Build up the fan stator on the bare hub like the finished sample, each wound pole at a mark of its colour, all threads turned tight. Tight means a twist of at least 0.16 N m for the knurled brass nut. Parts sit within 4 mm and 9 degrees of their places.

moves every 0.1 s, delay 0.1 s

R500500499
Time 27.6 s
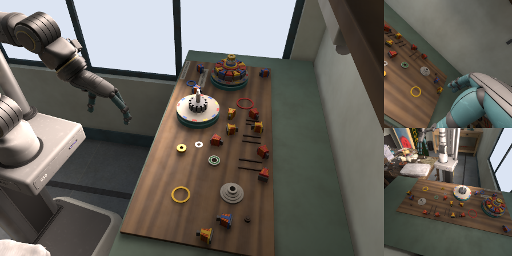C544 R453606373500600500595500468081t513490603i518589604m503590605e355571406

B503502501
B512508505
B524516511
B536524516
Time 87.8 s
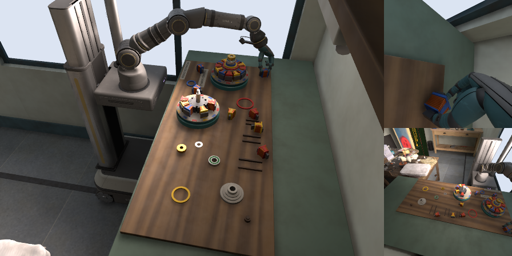C544 R585675530496585448590526536019t512517605i512560605m505537562e487622536

Rt502514497i502486497m500500497
Rt502517496i502485496
Rt502517496i502485496m500500497
R499499498t502518496i502485496
R499488498t502517496m500500497
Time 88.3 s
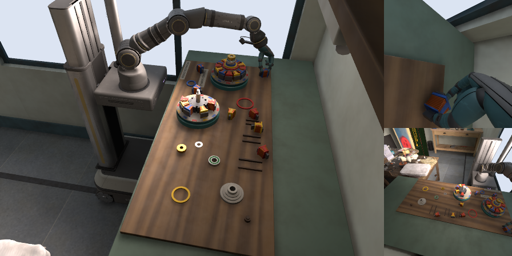C544 R586675530496585448590526536017t512518604i512558605m505537559e487622536

R497475496500501500500
R488461485501504499500
R476456471502507499500m500500498
R462464454502510499500
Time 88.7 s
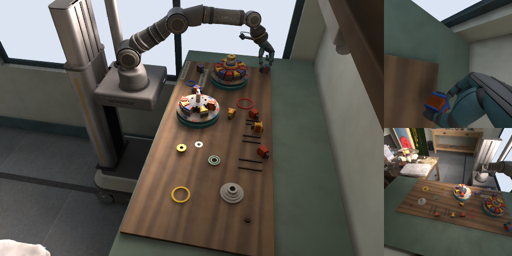C544 R584668528496586448590526535017t513518604i512558605m505537556e486621535

R453475442503512499500
R447485436503514499500m500500498
R445489434503516499500
R444490434503518500500
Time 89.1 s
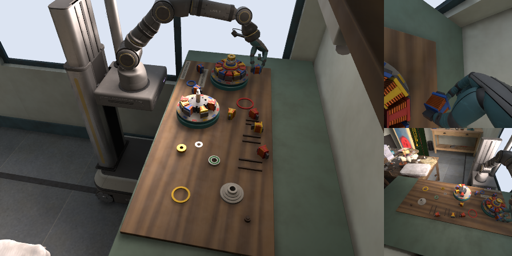C544 R569659511491587452594523523017t513518604i512558605m505537554e474607530

R444491434503520500500
R445491434503523500500
R445491434503527500500
R446491433502530501500
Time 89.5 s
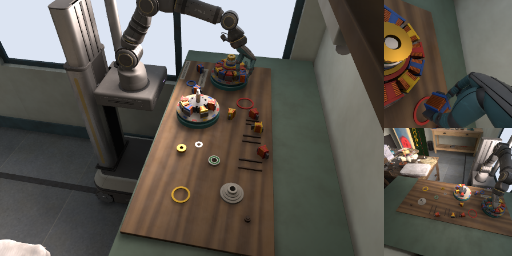C544 R551656490481589458598522503017t513518604i512558605m505537553e461599526

R446491433501533502500
R446492433499535503500
R447492434498536504500
R450493439496535505500
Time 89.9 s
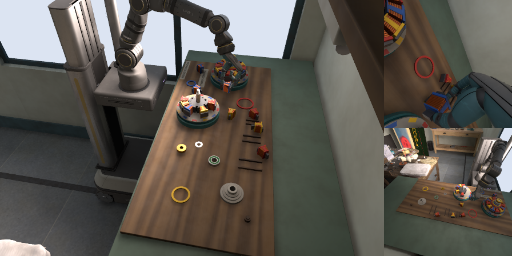C544 R534654470467589468592524469017t513518604i512558605m505537553e455596524

R456495445496531505500
R469504460496522504500
R481512475498513503500
R492514488499506502500
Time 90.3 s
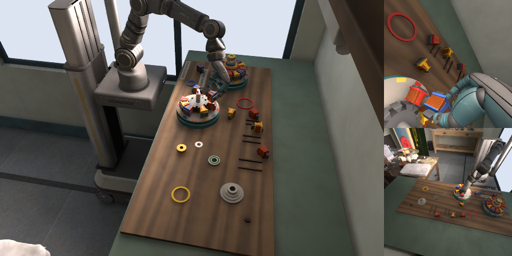C544 R520652454454586478576526440017t513518604i512558605m505537553e456597522

hold
R500504498
hold
hold
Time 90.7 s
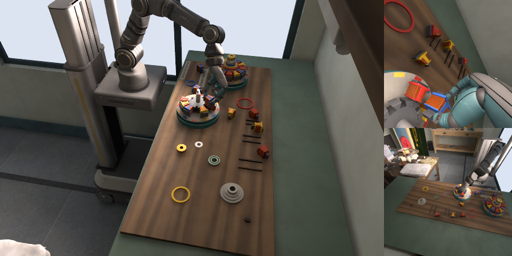C544 R519655452452585479574526438017t513518604i512558605m505537553e458598521

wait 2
R501502499500498499500
R501503499
R500505499
R500507499501499500500
R500508499
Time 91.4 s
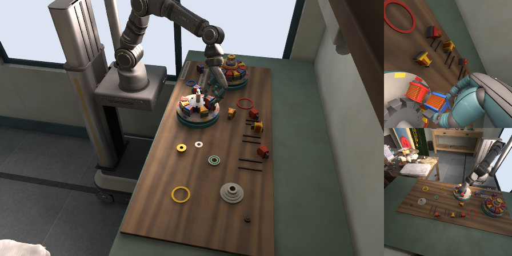C544 R519656452453586478575526439017t513518604i512558605m505537553e457598521

R501508499
R500508499
R500507499
R500508499e503500504
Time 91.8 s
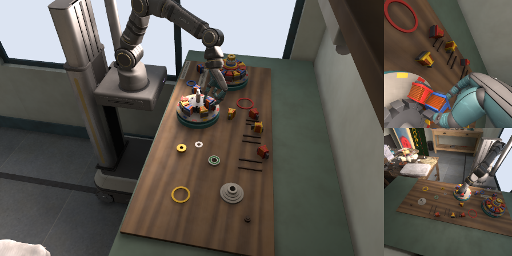C544 R519658452453586479575526439017t513518604i512558605m505537553e458598521

R500507499
R501508499
R500507498
R500508498
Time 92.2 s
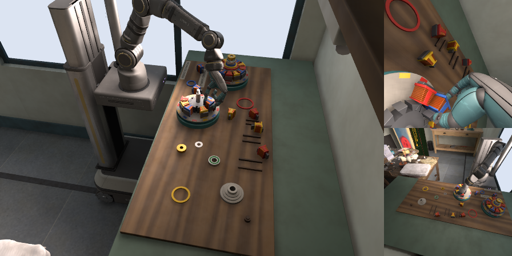C544 R519661452453586478575526440017t513518604i512558605m505537553e458598522

R500508499
R500508499
R501508499
R501507499
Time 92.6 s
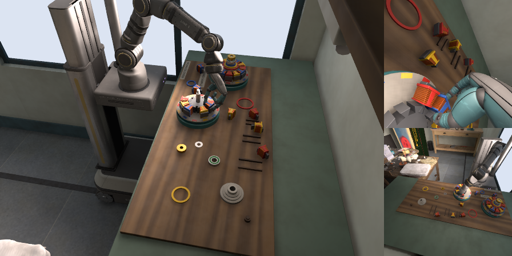C544 R519663452453586479575526439017t513518604i512558605m505537553e459598522

R501506499
R500504499
hold
hold
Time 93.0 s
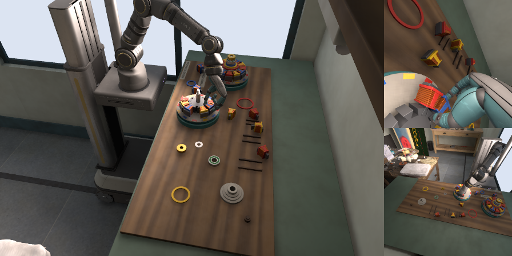C544 R519665452453586479575526439017t513518604i512558605m505537553e460599521

hold
R500501499t500512497i502488497m500501500
Rt500504499i501496499m500501500
R500502499t500499500i500501500m500499500
R501499499t500499500i500501500m500499500
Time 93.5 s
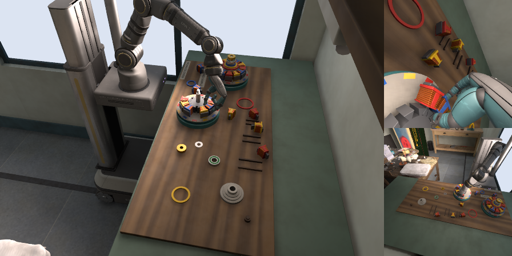C544 R519665452453586479575526439018t513518604i513559605m505538553e459598521

R501487499500500499500t500498500i500502500
R505474503499502497500t500499500i499500500
R518469515496507487500t500497500i500503500
R534474528493513477500t500497500i500505500m500500504
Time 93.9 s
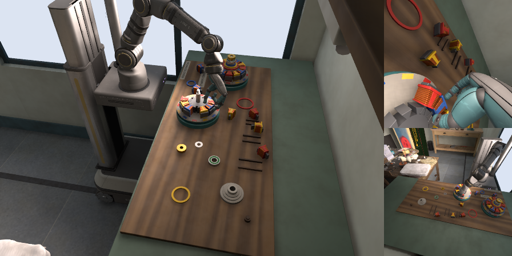C544 R519662452454586478575525439020t513516604i512561605m505537553e459598522

R553488535492519468500m500500505
R567502532493521465500m500501506
R579510521495520466500m500500505
R585513509497518470500m500500504
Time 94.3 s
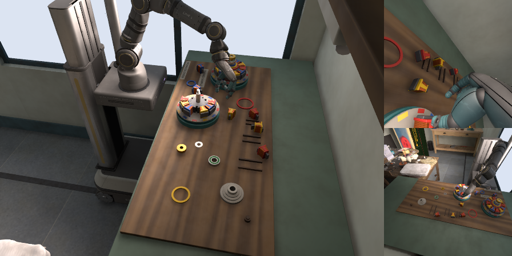C544 R533656462476594477567500426025t512513604i512566605m505537558e458597527

R586512500498516473500
R582513496499514476500
R565516495500510481500m500500501
R545518496500507487500
